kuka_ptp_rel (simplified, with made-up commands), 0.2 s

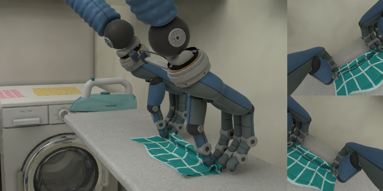R joints 124 6 0 89 1 3 -6, 822 -323 913, 1 1 -100, 100 -3 1, 2, tips 28 63 194, 37 93 198, 7 89 198, -22 92 194. L joints 112 -11 33 68 94 34 -95, 829 -86 913, 0 0 -100, -100 3 0, 0, tips 28 -66 196, 37 -94 198, 7 -88 199, -22 -92 194. Torso joints 302. Camera 348 -928 1189, 42 89 -18, 90 -43 3

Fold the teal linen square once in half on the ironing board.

R: PTP_REL {A1 -0.21, A2 -0.09, A3 0.01, A4 -0.64, A5 0.04, A6 -0.43, A7 0.05}
R: GRIP(47.7)
R: SET_thumb({thumb_x -0.1, thumb_y -11.2, thumb_z 1.8})
R: SET_index({index_x 0.1, index_y 8.1, index_z 1.2})
R: SET_middle({middle_x 0.0, middle_y 6.6, middle_z 0.0})
R: SET_ring({ring_x 0.0, ring_y 7.1, ring_z -1.0})
L: PTP_REL {A1 -0.34, A2 0.09, A3 0.23, A4 -0.73, A5 0.35, A6 0.21, A7 -0.86}
L: GRIP(50.2)
L: SET_thumb({thumb_x -0.8, thumb_y 15.5, thumb_z 0.4})
L: SET_index({index_x -0.1, index_y -8.3, index_z 0.2})
L: SET_middle({middle_x -0.1, middle_y -13.2, middle_z -0.1})
L: SET_ring({ring_x -0.1, ring_y -6.9, ring_z -1.0})
